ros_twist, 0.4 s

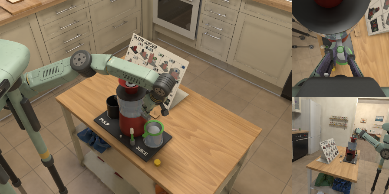R 308 -597 220, 30 30 -91, 71 -71 0, 19. Base. Camera -506 -743 1100, 71 14 -70, 18 -98 -1

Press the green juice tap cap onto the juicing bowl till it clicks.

twist: {linear: {x: 0.000, y: 0.000, z: -0.003}, angular: {x: 0.00, y: 0.00, z: -0.05}}
gripper: {position: 0.011}
cmd_vel: {linear: {x: 0.000, y: 0.000}, angular: {z: 0.000}}
